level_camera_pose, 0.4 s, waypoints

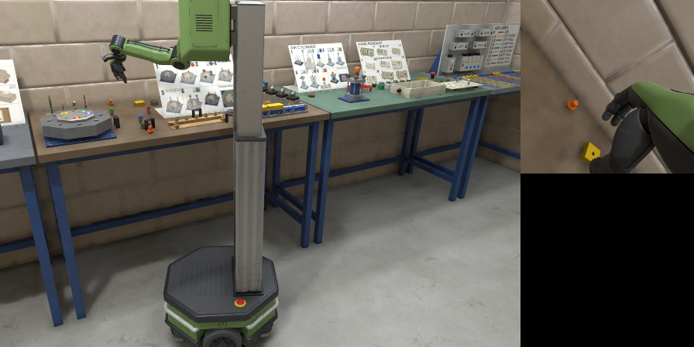R -670 445 2093, 18 94 27, -62 -10 78, 57, tips 15 11 124, 24 83 125, 6 83 126, -10 40 66. Base. Camera 1472, 1 41 91, 100 -3 0
R332611773518594527438490578057t500500500i500500500m500500500r500500500 B500500500

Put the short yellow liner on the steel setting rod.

R339625801528593524448494585058i500499500r500500499
